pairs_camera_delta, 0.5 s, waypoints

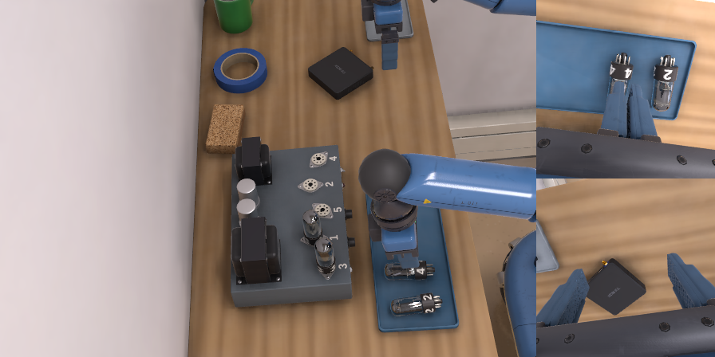R 230 -260 1577, 11 61 78, 2 79 -62, 94. L 230 129 1326, 29 60 75, -6 79 -61, 7. Camera 1217, -11 -61 -78

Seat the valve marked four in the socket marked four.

R: position x=+0 y=+0 z=+0 | L: position x=+35 y=+13 z=+13 rotation rx=+0.0 ry=+0.0 rz=+0.0 grip=+1
